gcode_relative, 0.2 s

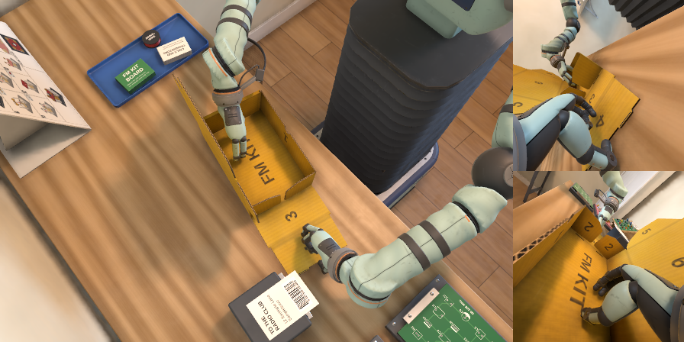R 546 -77 18, 9 6 -99, 52 85 10, 33, tips 14 17 104, 18 63 105, 3 63 105. L 584 211 1, 20 -16 -97, 19 97 -12, 28, tips 12 -11 91, 13 -67 91, 5 -36 62. Base. Camera 816 319 979, -25 -31 -92, -76 65 -1

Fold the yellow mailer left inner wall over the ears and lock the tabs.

T1 G91 G1 X0.4 Y0.2 Z-0.3 A0.0 B0.0 C0.0 S36.9
T1 M100 (thumb) -0.2 -1.1 -0.2
T2 G91 G1 X-0.6 Y-4.7 Z-0.4 A0.0 B0.0 C0.0 S28.3
